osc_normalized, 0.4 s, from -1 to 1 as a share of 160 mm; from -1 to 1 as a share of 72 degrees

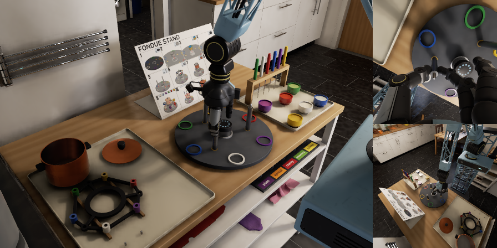R 577 -76 108, 1 0 -100, 47 -88 0, 11, tips 0 -20 175, 30 98 175, 0 15 177, -30 95 176. Camera 71 637 727, 55 -61 -57, -74 -67 0

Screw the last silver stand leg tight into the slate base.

[-0.010, -0.007, 0.000, 0.002, 0.001, -0.695, 1.00, 0.000, -0.006, 0.003, 0.000, -0.003, 0.007, 0.000, 0.011, 0.006, 0.000, 0.000, 0.000]
